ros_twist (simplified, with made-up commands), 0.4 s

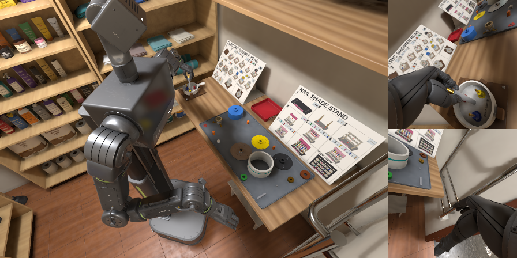R 380 -199 139, 0 0 -100, 100 0 0, 81, tips 13 -10 103, 18 89 104, 3 90 105, -11 90 102, -24 88 86. L -25 683 127, 0 0 -100, -100 -8 0, 9, tips 14 -27 105, 20 -49 106, 5 -50 105, -8 -34 48, -19 -34 43. Base. Camera 415 -419 925, -26 60 -75, 96 27 -11

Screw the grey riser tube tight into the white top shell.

right_twist: {linear: {x: 0.000, y: 0.000, z: 0.000}, angular: {x: 0.00, y: 0.00, z: 0.00}}
right_gripper: {position: 0.081}
right_thumb: {thumb_x: 0.000, thumb_y: 0.000, thumb_z: 0.000}
right_index: {index_x: 0.000, index_y: 0.000, index_z: 0.000}
right_middle: {middle_x: 0.000, middle_y: 0.000, middle_z: 0.000}
right_ring: {ring_x: 0.000, ring_y: 0.000, ring_z: 0.000}
right_little: {little_x: 0.000, little_y: 0.000, little_z: 0.000}
left_twist: {linear: {x: -0.001, y: -0.001, z: -0.001}, angular: {x: 0.00, y: 0.01, z: 1.84}}
left_gripper: {position: 0.017}
left_thumb: {thumb_x: -0.001, thumb_y: 0.013, thumb_z: -0.001}
left_index: {index_x: -0.002, index_y: -0.012, index_z: 0.000}
left_middle: {middle_x: 0.000, middle_y: -0.007, middle_z: -0.001}
left_ring: {ring_x: 0.001, ring_y: -0.002, ring_z: 0.011}
left_little: {little_x: 0.002, little_y: 0.002, little_z: 0.007}
cmd_vel: {linear: {x: 0.000, y: 0.000}, angular: {z: 0.000}}
